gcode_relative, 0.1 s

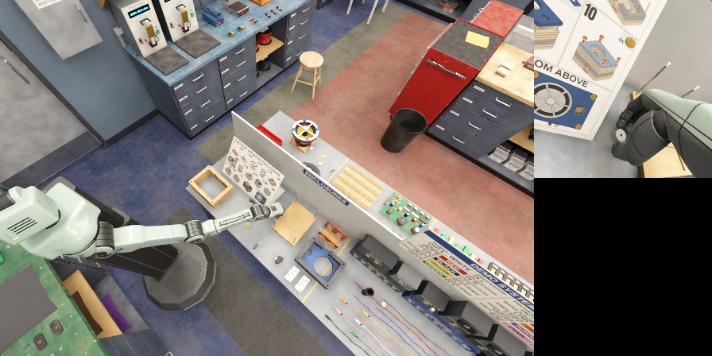R 518 626 870, 1 2 -100, 52 85 2, 28, tips 19 32 149, 30 80 150, 8 80 149, -14 49 80. Base. Camera 725 138 2331, -23 41 -88, 86 52 2

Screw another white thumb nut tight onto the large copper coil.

G91 G1 X0.0 Y0.0 Z0.0 A0.0 B0.0 C0.0 S19.9
